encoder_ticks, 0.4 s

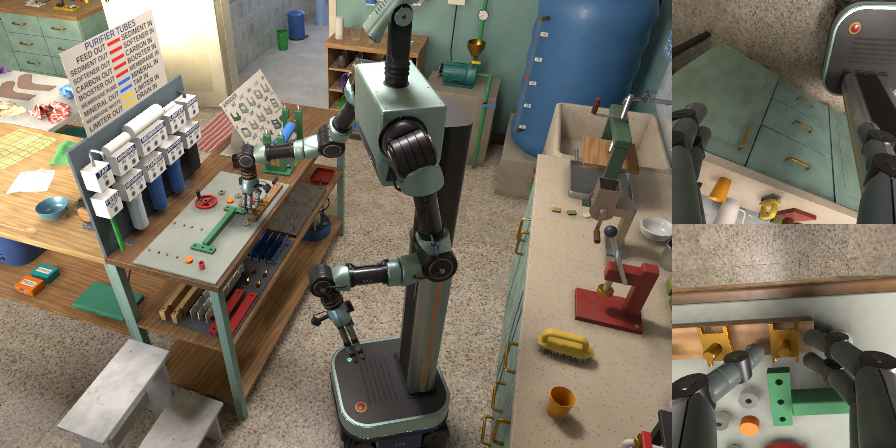R joints 14 22 69 22 -84 -68, 476 -414 57, 0 0 -100, 50 86 0, 34, tips 0 -26 145, 12 24 147, -12 25 147. L joints -20 9 109 -1 -111 90, 223 313 77, -36 17 -92, -5 -99 -16, 126, tips 0 75 145, 12 -74 147, -12 -74 147. Torso joints 934. Base. Camera 441 1285 1293, -13 -77 -62, -98 18 -1
2203,2303,2831,2299,1091,1278,34,0,-26,145,12,24,147,-12,25,147,1824,2147,3291,2037,785,3071,126,0,75,145,12,-74,147,-12,-74,147,934,0,0,2048

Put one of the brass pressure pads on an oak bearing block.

2209,2295,2798,2291,1120,1270,34,0,-26,145,12,24,147,-12,24,147,1824,2147,3291,2037,784,3071,126,0,75,145,12,-74,147,-12,-74,147,934,0,0,2048
